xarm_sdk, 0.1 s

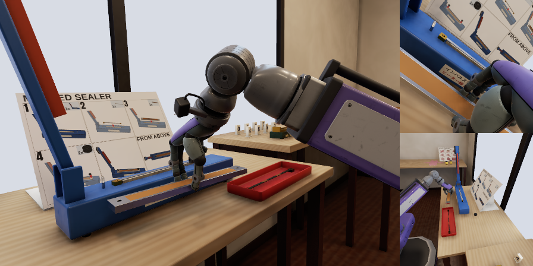R 497 277 77, 0 0 -100, 100 -5 0, 31, tips 15 24 122, 24 70 123, 6 70 123, -8 28 66, -17 31 57. Base. Camera 111 574 236, 75 -65 -13, -66 -75 -4
arm.set_servo_cartesian([497.1, 276.5, 76.9, 179.9, 0.2, 87.1])
arm.set_gripper_position(283)
arm.move_thumb(15.0, 23.6, 121.6)
arm.move_index(23.6, 69.5, 122.9)
arm.move_middle(5.7, 69.7, 122.5)
arm.move_ring(-7.7, 28.2, 65.6)
arm.move_little(-16.9, 30.9, 57.2)
base.move(0.0, 0.0, 0.0)

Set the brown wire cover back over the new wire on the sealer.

arm.set_servo_cartesian([519.6, 260.3, 95.4, 180.0, 0.2, 88.9])
arm.set_gripper_position(149)
arm.move_thumb(17.3, 41.3, 116.4)
arm.move_index(22.5, 59.6, 121.0)
arm.move_middle(5.8, 61.9, 120.2)
arm.move_ring(-7.7, 28.8, 63.4)
arm.move_little(-16.4, 30.7, 58.2)
base.move(0.0, 0.1, 0.0)
